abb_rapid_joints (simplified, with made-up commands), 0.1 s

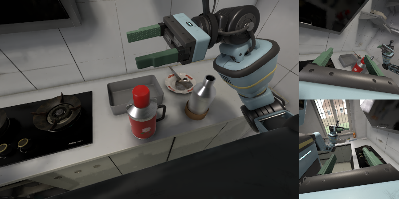R joints 62 34 -20 125 -71 61 -22, 367 -63 482, 0 100 -10, 100 1 6, 83. L joints 18 49 57 134 -74 76 3, 335 382 497, 78 -61 -10, -59 -79 18, 96. Torso joints 490. Base. Head -16 49. Camera 125 -20 610, 63 -18 -76, -27 -96 0
T_ROB_R: MoveAbsJ [62.2,34.5,-19.9,125.4,-71.0,61.4,-21.8], v10, fine, tool0;
T_ROB_R: g_MoveTo 83.2;
T_ROB_L: MoveAbsJ [17.6,48.9,56.6,133.6,-74.1,75.7,3.3], v10, fine, tool0;
T_ROB_L: g_MoveTo 96.0;
Set_torso [489.8];
Set_base [0.0,0.0,0.0];
Set_head [-15.5,49.2];

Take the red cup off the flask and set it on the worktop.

T_ROB_R: MoveAbsJ [55.9,38.6,-18.4,125.0,-70.7,63.2,-26.5], v300, fine, tool0;
T_ROB_R: g_MoveTo 50.4;
T_ROB_L: MoveAbsJ [18.2,53.1,45.4,134.0,-79.7,70.6,3.1], v500, fine, tool0;
Set_base [0.1,0.0,0.0];
